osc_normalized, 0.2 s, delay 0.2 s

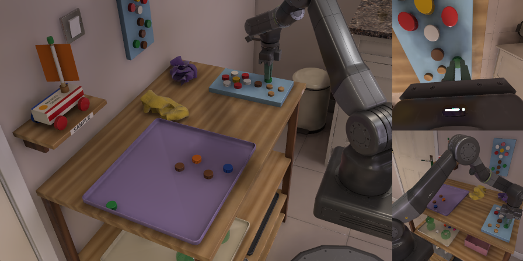R 503 -441 890, -1 0 -100, 0 -100 0, 12. Base. Camera 60 966 1750, 39 -69 -61, -89 -45 -6

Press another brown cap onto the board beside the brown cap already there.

[-0.005, 0.043, 0.137, 0.000, 0.000, 0.000, 0.20, 0.000, 0.000, 0.000]
